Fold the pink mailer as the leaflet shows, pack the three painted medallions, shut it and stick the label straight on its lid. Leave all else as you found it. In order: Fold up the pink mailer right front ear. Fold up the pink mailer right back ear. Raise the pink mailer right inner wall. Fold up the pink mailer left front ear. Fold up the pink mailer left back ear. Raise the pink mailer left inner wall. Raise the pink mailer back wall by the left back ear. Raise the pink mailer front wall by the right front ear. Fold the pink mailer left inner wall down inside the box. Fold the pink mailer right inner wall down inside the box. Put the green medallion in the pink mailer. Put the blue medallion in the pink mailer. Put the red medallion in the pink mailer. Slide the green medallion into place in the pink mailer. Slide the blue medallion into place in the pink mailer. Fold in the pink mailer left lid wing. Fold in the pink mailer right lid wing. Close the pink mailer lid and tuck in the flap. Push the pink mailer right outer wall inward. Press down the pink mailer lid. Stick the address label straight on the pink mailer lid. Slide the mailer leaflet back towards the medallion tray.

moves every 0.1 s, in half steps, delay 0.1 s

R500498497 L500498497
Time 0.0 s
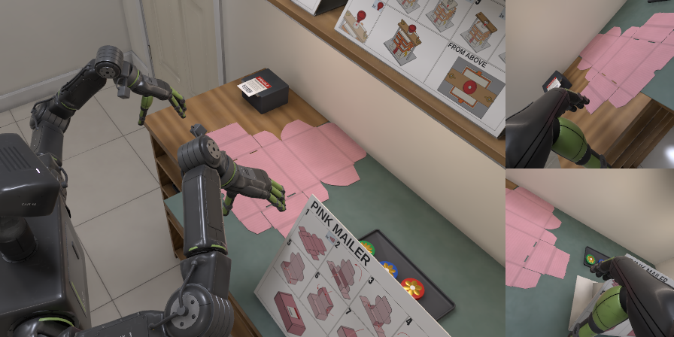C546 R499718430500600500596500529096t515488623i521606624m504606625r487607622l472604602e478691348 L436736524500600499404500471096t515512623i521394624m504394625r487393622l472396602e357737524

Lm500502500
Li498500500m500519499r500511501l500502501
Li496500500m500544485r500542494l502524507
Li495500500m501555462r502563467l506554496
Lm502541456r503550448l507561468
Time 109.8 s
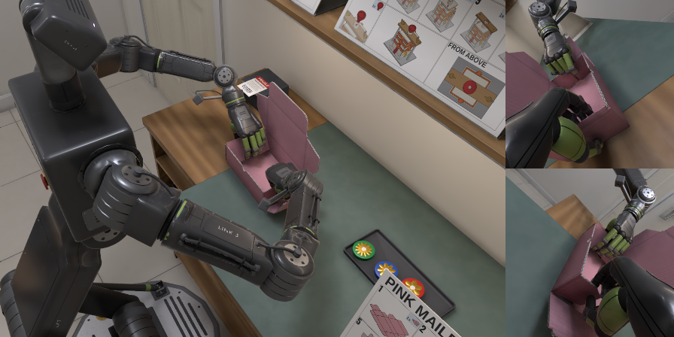C546 R516767482503597526452479585000t516538605i519551608m507545563r490543556l487539589e514706380 L492768522506599490450512586030t516475623i521431625m504429624r488432621l472429609e408708562

L498502504504500502500t501489498i499507499m500504500r500502500
L498502504504500502500t501487497i500509498m500504499r500504499l500503500
L498504504504500502500t501487497i500510498m500505499
L498502506504500502500t501486496i500511497m500506498r500504499l500502500
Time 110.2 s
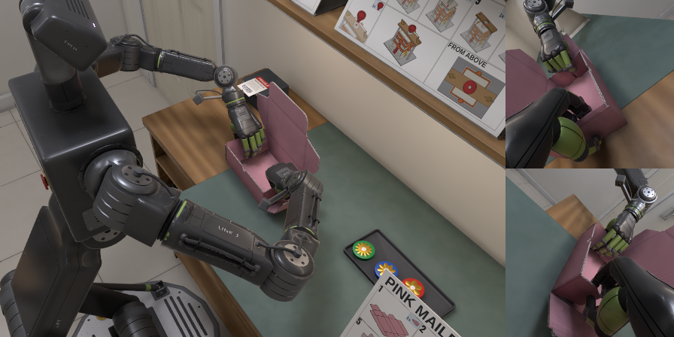C546 R516767482503597526452479585000t516538605i519551608m507545563r490543556l487539589e514706380 L491768523505600492450509586024t515471623i521433625m504432625r487433622l472433609e408707562

L496502505504500502500t501486496i499511497m500506498r500504499l500502500
L495502507t502485496i499513497m500507498r500505499l500502500
L497502507501500503500t502485496i499513496m500507498
L497502507503500503500t502485496i500514496m500508498r501505498
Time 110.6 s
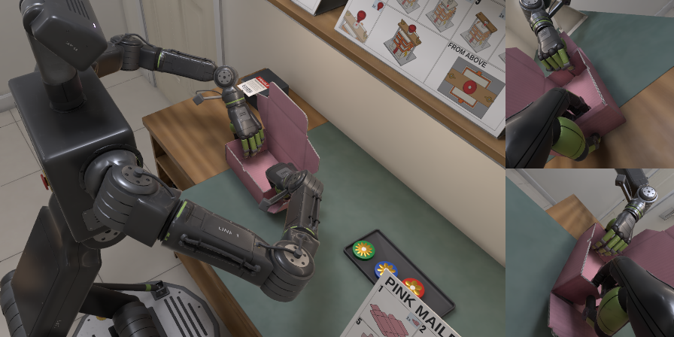C546 R516767482503597526452479585000t516538605i519551608m507545563r490543556l487539589e514706380 L491769523504600494450507587019t515468622i520434625m504434625r487434622l472436609e409707562

Lt502485495i500515495m501509497r501506498l500502500
Lt502484495i500516495m501510497
Lt502483495i499516495
Lt502482494i499516494m500510496
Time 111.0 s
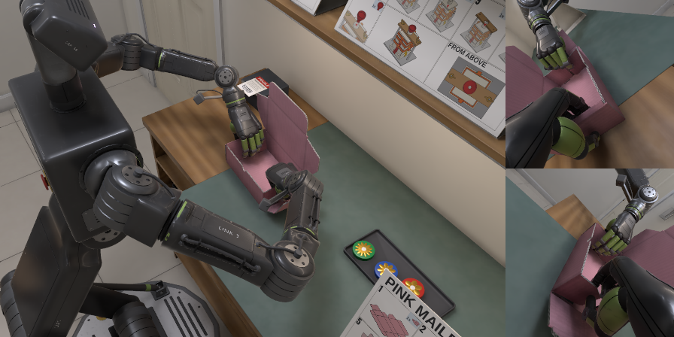C546 R516767482503597526452479585000t516538605i519551608m507545563r490543556l487539589e514706380 L491769524502600496451505587015t515466622i521436625m504435625r488436621l472438609e409706562

Lt502480493i499517494m500510496l500501500
hold
Lt503479492i500518493m500511495r500505498l501502500
hold
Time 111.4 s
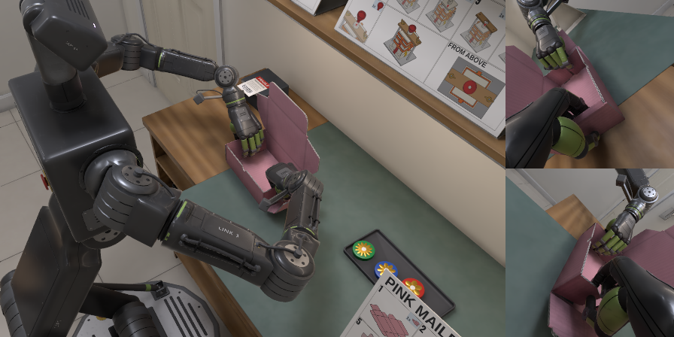C546 R516767482503597526452479585000t516538605i519551608m507545563r490543556l487539589e514706380 L491769524502600496451505587014t515465622i520436625m504436625r488436621l472438609e409706562

R497516497t503510495i503489492l498499500 L498502504m501511495r500505498l501503499
R497510497t501502499i501497498l499500500 L498512504
R497502497t500498500i500501500l500501500 L497520501
R496494498t500496500i500504500l500502501 L497518501
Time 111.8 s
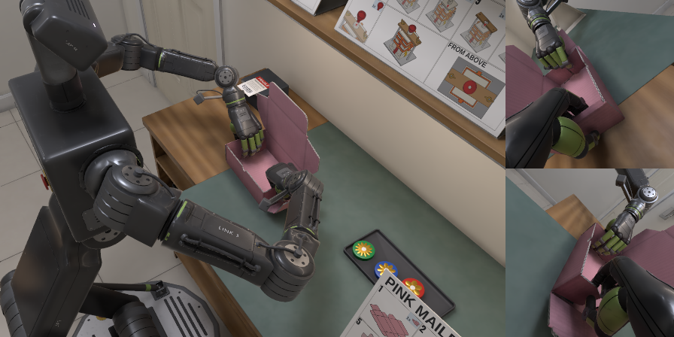C546 R516767482503597525452479585000t516537605i519552608m507545563r490543556l487537588e514706380 L491770524502600496451505587010t516464622i522439624m505439624r487439620l473440609e409707562

R496476498t500493501i498509500m500500501r500499501l501501498 Lt502481493i499513495m500507497l499501500
R494438499499502502500t499482501i497520499m500499505r500498505l500500485
R488416502499508502500t498481506i497524501m500500506r500497506l498501480 L498512499500498500500
R477434507499520502500t500488502m500500506r500498507l496501481
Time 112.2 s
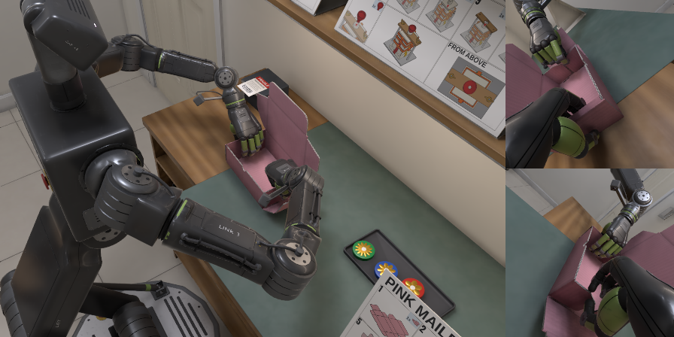C546 R515758482502597524454479586016t515524606i517567608m507544566r490542557l484536581e516701378 L491770524503600496450505587008t516463622i522441623m505440623r487440620l472441609e409707562

R468464512498532504500t501494501m500500506l498503485
R463480515498536506500m500499505r500499504l499501494
R462486516499536506500r500500502l500500497
R462490516499536506500t500499500r500500502l500500498
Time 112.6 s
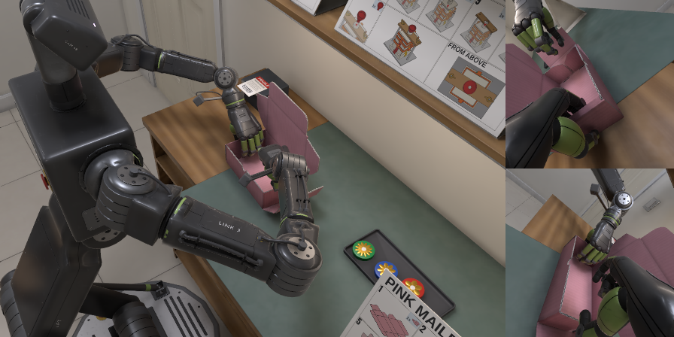C546 R509751484505597522475480595032t516515608i516580609m507544573r490540564l479538563e517697378 L491771524503600496450505587008t516463622i522441623m505441623r487440620l472441609e409707562

R463492515498538504500 L498510499
R465490515498538504500
R467490516500538504500l500501499
R467490516500538504500
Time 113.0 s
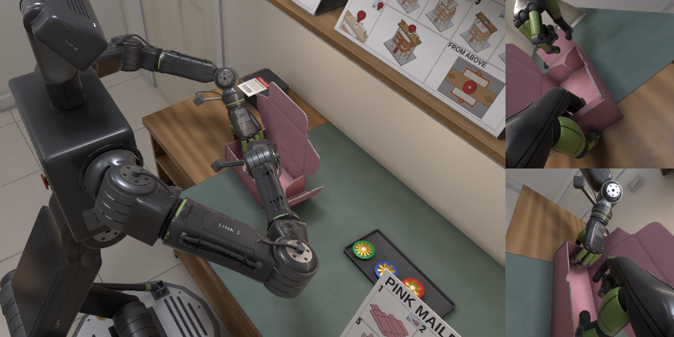C546 R501749488508598520502480598032t516514608i516580609m507544574r490540566l479538562e514706381 L491771524503600496450505587007t516463622i522441623m505441623r487440620l472441609e409707562

R468490514498538504500
R468490514498538504500l500500499e491534551
R467490516498538504500
R465490515498538504500l500501499
